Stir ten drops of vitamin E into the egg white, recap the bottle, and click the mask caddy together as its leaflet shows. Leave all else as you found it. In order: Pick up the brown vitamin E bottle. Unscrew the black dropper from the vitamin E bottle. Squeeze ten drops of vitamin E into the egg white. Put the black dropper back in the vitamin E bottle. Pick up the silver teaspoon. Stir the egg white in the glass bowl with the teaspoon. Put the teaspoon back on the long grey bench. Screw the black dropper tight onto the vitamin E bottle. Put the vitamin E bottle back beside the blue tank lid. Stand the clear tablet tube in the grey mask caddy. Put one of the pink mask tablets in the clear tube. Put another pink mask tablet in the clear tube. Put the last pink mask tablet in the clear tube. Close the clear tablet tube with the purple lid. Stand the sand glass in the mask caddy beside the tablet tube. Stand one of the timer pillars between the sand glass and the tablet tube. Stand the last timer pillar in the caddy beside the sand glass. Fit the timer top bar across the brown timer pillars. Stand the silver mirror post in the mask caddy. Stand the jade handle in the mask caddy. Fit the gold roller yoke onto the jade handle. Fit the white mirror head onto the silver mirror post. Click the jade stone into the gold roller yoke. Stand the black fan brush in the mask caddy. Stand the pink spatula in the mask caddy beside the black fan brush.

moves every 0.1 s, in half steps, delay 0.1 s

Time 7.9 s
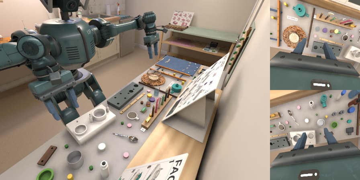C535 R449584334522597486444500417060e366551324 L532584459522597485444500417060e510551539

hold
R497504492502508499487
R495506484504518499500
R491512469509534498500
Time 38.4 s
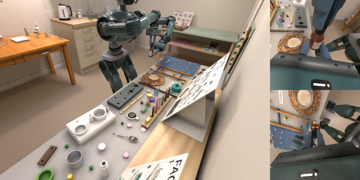C535 R537589531500600500400500505014e500543466 L534608531434547442434500575035e589560633

hold
hold
hold
hold
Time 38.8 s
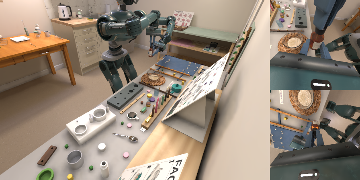C535 R537589531501600500400501505011e500543466 L535608531434547442434500575035e589560633

hold
hold
hold
R500490500
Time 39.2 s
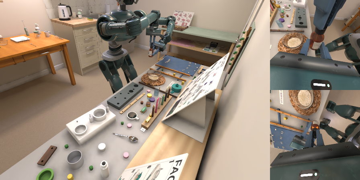C535 R537589531501600500400501505011e500543466 L535608531434547442434500575035e589560633

R500476500
R500462500
R500452500
R500448500
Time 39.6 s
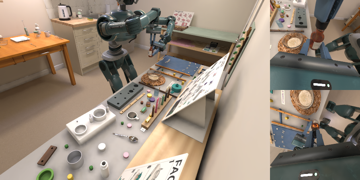C535 R537585531501600500400501505011e500540466 L534608531434547442434500575035e589560633

R498450501
R500450500
R500452500e490460510
R500460500e484456509
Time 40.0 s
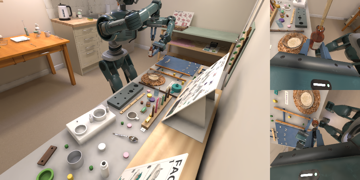C535 R537573531501600500400501505011e499535468 L535608531434547442434500575035e589560633

R500470500e488468507
R500484500e495486504
Re498494501
hold
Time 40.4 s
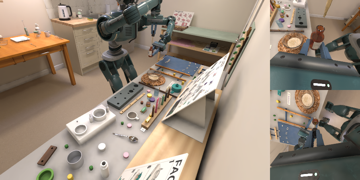C535 R537566531501600500400501505011e497528469 L535608531434547442434500575035e589560633

hold
R501500484
R501500469
R502500443e465500471
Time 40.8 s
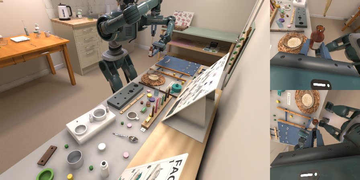C535 R537566530501600500400501505011e496528469 L535608531434547442434500575035e589560633

R504498419e447494463
R503498408e447506460
R504506406e453522461
R505530414e461532465
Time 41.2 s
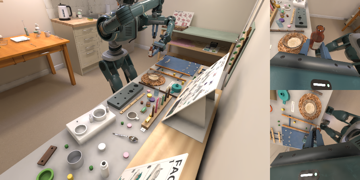C535 R537566514501600500400501505011e486529461 L535608531434547442434500575035e589560633

R503554428e467538467
R501576452
R501590474
R500596487
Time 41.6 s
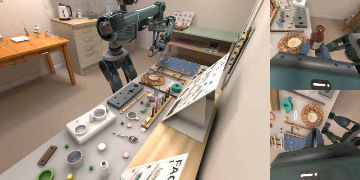C535 R538577498501600500400501505011e478537453 L535608531434547442434500575035e589560633

R500596490
R500594490
R498586491
R500564493e498522497
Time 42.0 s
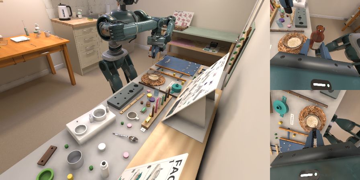C535 R538598495501600500400501505011e477548450 L535608531434547442434500575035e589560633

R499540496
R500516497500502500500
R500504500
R500500500
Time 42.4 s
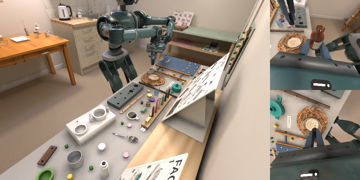C535 R538608494501600500400501505011e477552450 L535608531434547442434500575035e589560633

hold
R501500502
R512498509
R524496515
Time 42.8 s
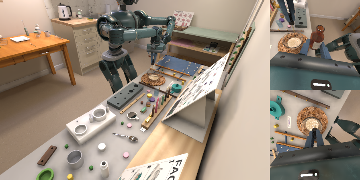C535 R538608494501600500400501506011e477552450 L535608531434547442434500575035e589560633

R527498519
R526502518
R516502511
hold
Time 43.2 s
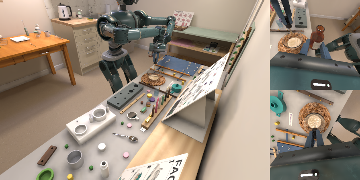C535 R544608498501600500400501506011e483552453 L535608531434547442434500575035e589560633

R500500500
hold
R500500500500500500496
hold
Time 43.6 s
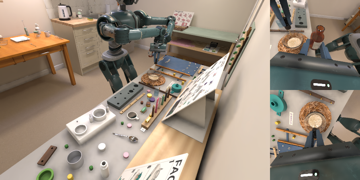C535 R544608498501600500400501506011e484552453 L535608531434547442434500575035e589560633

hold
hold
hold
hold
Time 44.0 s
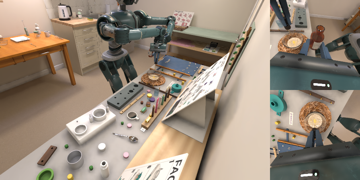C535 R544608498501600500400501506007e484552453 L535608531434547442434500575035e589560633

hold
hold
hold
hold
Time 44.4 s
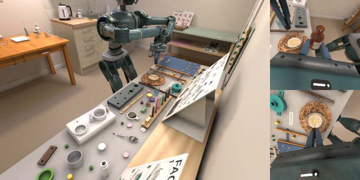C535 R544608498501600500400501506007e484552453 L535608531434547442434500575035e589560633

hold
R500486503500504500500
R498466504500508500500
R499438506500516500500
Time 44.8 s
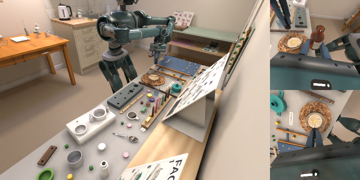C535 R544607499501600500400501507007e484551453 L535608531434547442434500575035e589560633

R499416508501524502500
R498404511501526502500
R497400512500528500500
R497398512498530501500
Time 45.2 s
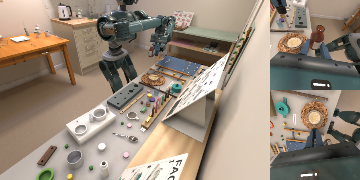C535 R544587501500600500403500525007e484540455 L535608531434547442434500575035e589560633

R496402518498528501500e504442522
R492416539500524500500e508444527
R486434561501518502500
R480462580501510502500
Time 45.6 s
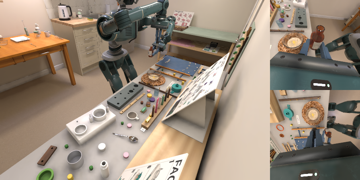C535 R542569506500600500410500543007e485531459 L535608531434547442434500575035e589560633

R477484593
R476498588
R481504577
R487514550
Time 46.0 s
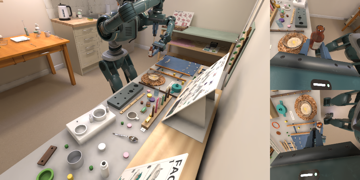C535 R538564525500600500412500547007e492525467 L535608531434547442434500575035e589560633

R494520522
R498514504
R500506500
hold
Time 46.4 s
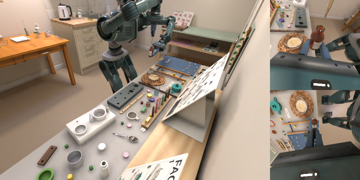C535 R536567532500600500412500547007e495524470 L535608531434547442434500575035e589560633

R500500500
hold
R500504500
R500510500
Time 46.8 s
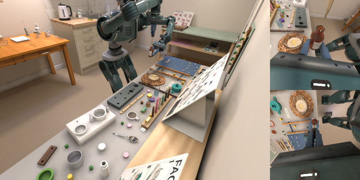C535 R536567532500600500412499547007e495524470 L535608531434547442434500575035e589560633

R500512500
R500510500
R500510500
R500512500
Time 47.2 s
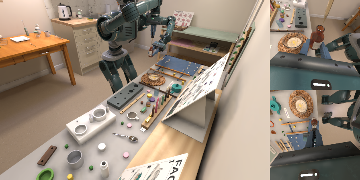C535 R536570532500600500412499547007e495526469 L535608531434547442434500575035e589560633

R500512500
R500510500
R500508500
R500506500
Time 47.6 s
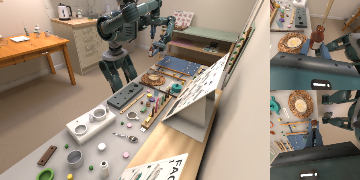C535 R536572532500600500412499547007e495527469 L535608531434547442434500575035e589560633

hold
hold
R500514500
R500530500e500506497
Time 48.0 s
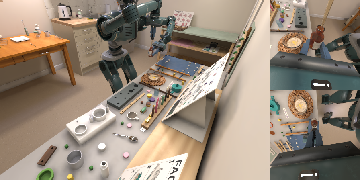C535 R536572532500600500412499547007e495527469 L535608531434547442434500575035e589560633

R500546500
R500552500
R500548500
R500538500
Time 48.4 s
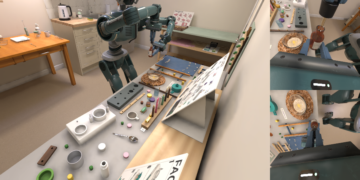C535 R536582532499600500412499547007e496530468 L535608531434547442434500575035e589560633

R498530501
R500522500
R500512500
hold
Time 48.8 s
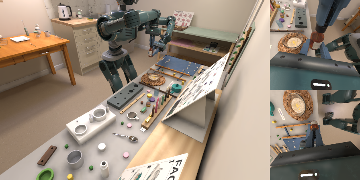C535 R536589532500600500412499547007e497534467 L535608531434547442434500575035e589560633

hold
hold
R500500500500500500519 L500496500
R500496500 L500492500
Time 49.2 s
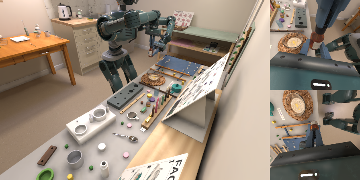C535 R536589532500600500412499547007e497534467 L535608531434547442434500575035e589560633

R500482500 L500492500
R499466498500500500524
R497454492500506500500
R491454479500518500500
